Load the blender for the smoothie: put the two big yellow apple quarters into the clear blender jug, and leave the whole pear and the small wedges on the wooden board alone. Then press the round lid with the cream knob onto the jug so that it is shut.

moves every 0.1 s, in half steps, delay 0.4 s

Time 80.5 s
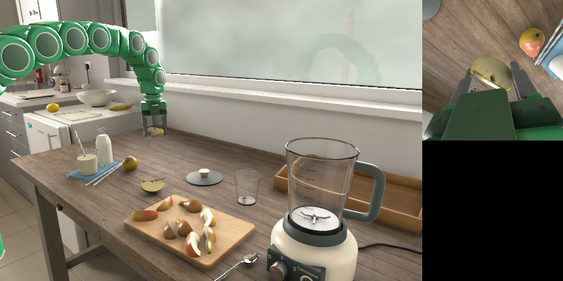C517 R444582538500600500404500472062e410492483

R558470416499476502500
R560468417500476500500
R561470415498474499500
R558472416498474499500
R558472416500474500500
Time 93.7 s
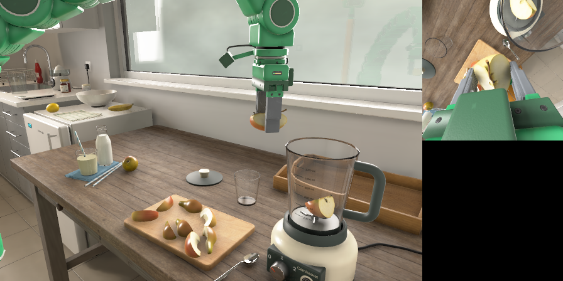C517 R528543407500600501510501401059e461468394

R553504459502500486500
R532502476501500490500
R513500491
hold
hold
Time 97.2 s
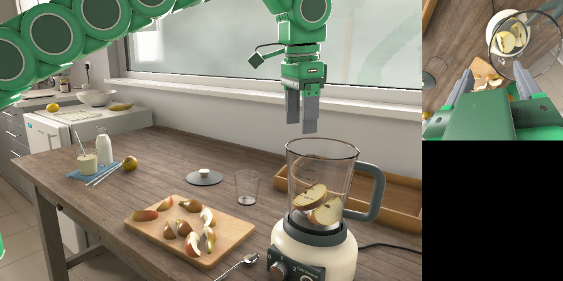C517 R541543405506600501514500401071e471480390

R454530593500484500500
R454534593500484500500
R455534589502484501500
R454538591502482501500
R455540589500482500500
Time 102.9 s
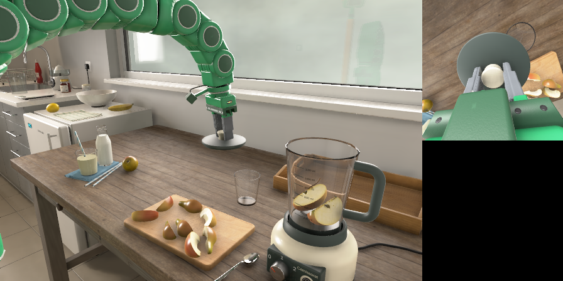C517 R509566474512599507548501412037e446479435

R543450412499518502500
R545454413500516500500
R545460413500516500500
R544468408498516499500
R546472407498516499500
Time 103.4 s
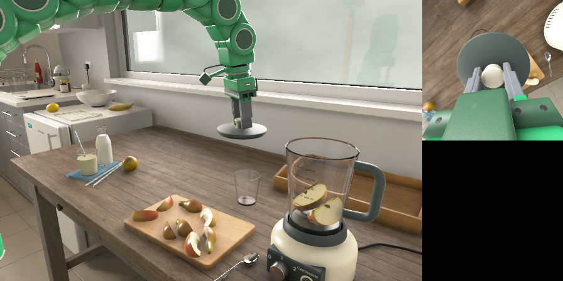C517 R520552450512599506533502405037e451471419

R548478409498514499500
R547486405498512499500
R546490407499512498500
R543496412499510498500
R533502432498506499500
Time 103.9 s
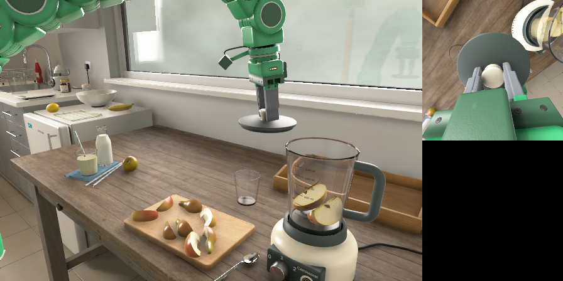C517 R532542424513599504518501402037e458469403

R523502453
R513502475
hold
hold
hold
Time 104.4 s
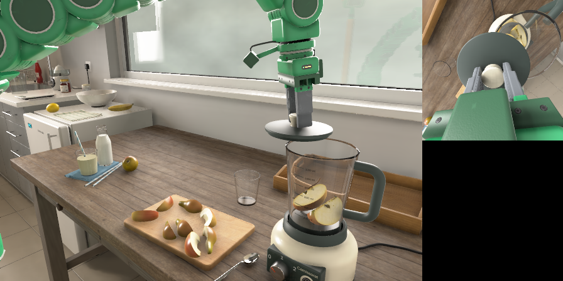C517 R543541402513599502509500400037e467474390

hold
R506500485
R513500468
R519500455
R522502452
R517508459
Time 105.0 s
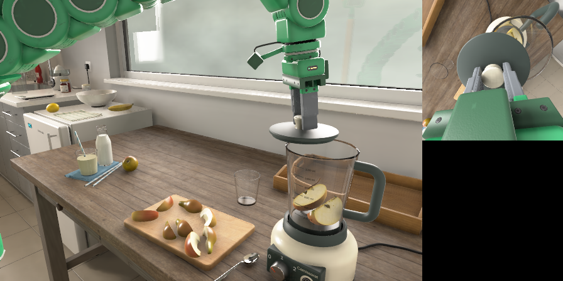C517 R544541400514599501509500400037e468475388

R512514472
R508512488
R504512495
R501512498
R498514499
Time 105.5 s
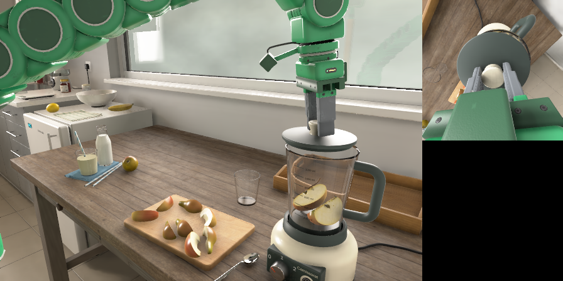C517 R549542389513599501509500400037e473479381

R498518499
R499524498
hold
hold
R501512498
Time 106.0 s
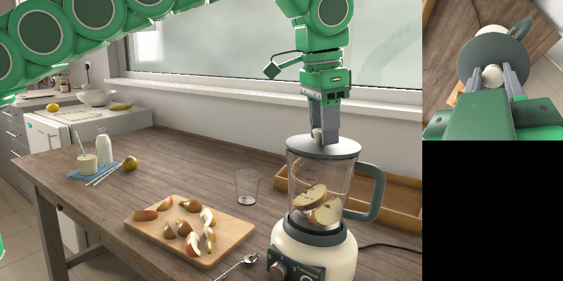C517 R550544387514599501509500400037e473480380

R501504498499500502525
R499502498
hold
hold
R500496500
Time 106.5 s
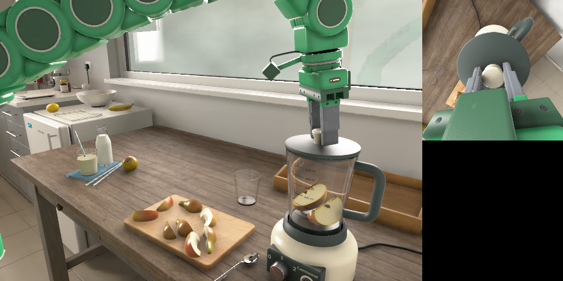C517 R549545388514599501509500400037e473480380

R502478501501500498500
R499458502501500496500
R487438501501500496500
R473426499
R454428495499500502500
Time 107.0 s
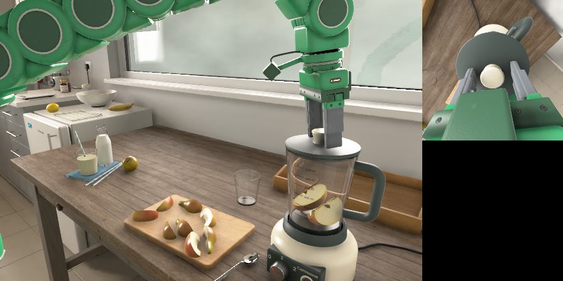C517 R549545387513599501509500400062e473481380

R438438493498500508500
R443452495499500510500
R459466497500500508500
R478480498
hold
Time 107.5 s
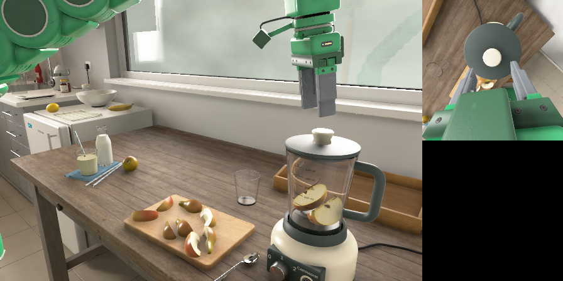C517 R543529387515599502509500400062e466470379

hold
hold
hold
hold
hold
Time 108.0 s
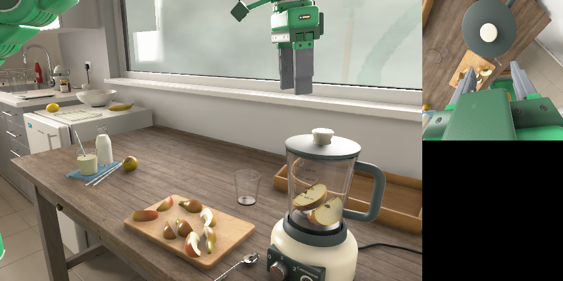C517 R534521386510599501509500400062e460462379

hold
hold
hold
hold
hold
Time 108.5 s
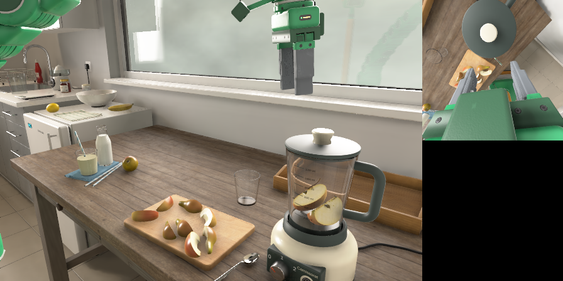C517 R534521386510599501509500400062e461462379

hold
hold
hold
hold
hold
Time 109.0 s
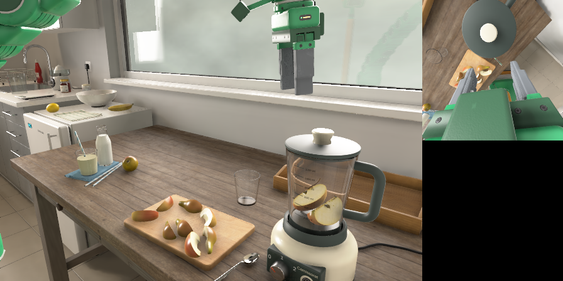C517 R534521386510599501509500400062e461462379

done
